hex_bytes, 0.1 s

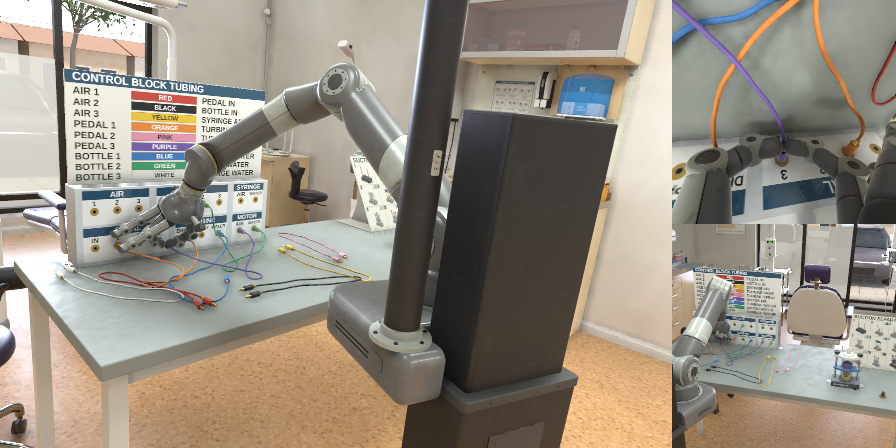R -422 402 1226, -42 89 18, -67 -18 -72, 0, tips 0 -14 158, 30 126 156, 0 10 160, -30 123 159. Base. Camera 1283, 2 24 97, 100 -10 0

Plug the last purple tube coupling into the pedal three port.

7E77F780A800800800FFF800800800800800800800800800800800800800800800
